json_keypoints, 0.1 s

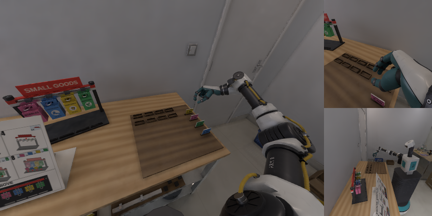R 481 -544 172, 11 64 -76, 98 3 17, 15, tips 15 32 125, 24 62 125, 6 62 125, -10 40 66, -21 39 59. Base. Head -31 33. Camera 126 -52 539, 65 -43 -62, -51 -86 6
{"arm": {"points": [467.8, -620.3, 263.5, 464.2, -544.1, 169.2, 498.8, -543.0, 175.4], "thumb": [15.2, 31.6, 124.7], "index": [23.7, 61.6, 125.3], "middle": [6.1, 61.8, 125.2], "ring": [-9.9, 39.9, 65.9], "little": [-21.4, 38.7, 59.3]}, "base": [0.0, 0.0, 0.000], "head": [-0.538, 0.568]}

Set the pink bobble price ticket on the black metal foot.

{"arm": {"points": [452.4, -646.2, 208.1, 455.4, -553.7, 129.8, 490.1, -558.1, 133.8], "thumb": [15.2, 31.4, 124.8], "index": [23.7, 61.7, 125.3], "middle": [6.1, 61.9, 125.3], "ring": [-9.9, 39.9, 66.2], "little": [-21.1, 38.8, 59.1]}}
